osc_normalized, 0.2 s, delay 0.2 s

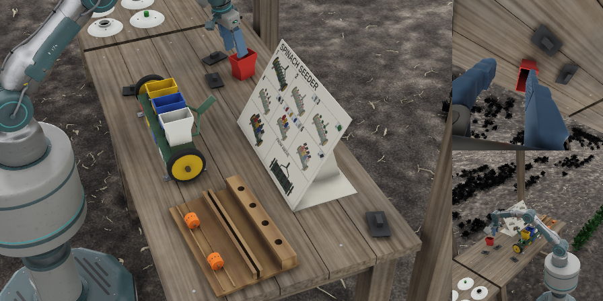R 745 -139 138, 17 -1 -99, 9 100 0, 56. Base. Camera -400 -1503 1196, 48 60 -64, 75 -66 -5

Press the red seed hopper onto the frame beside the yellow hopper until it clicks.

[0.111, 0.057, -0.060, -0.004, -0.016, 0.022, -0.25, 0.000, 0.000, 0.000]
